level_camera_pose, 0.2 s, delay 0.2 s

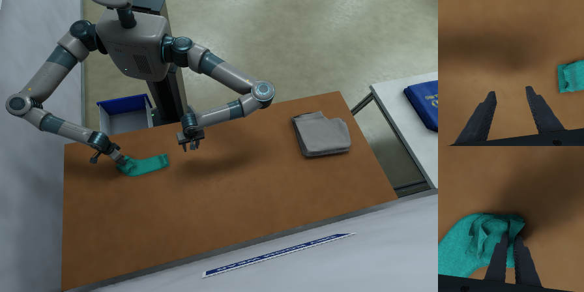R -503 1196 396, 9 99 -7, -78 11 61, 12. L -113 1091 447, -7 100 -2, -94 -7 -32, 54. Base. Camera 2034, 3 92 39, 100 -4 0
R374799349509599493422511561012 L472773362493600498406493468054 B500500500

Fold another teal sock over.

R375800348508600494422510562004
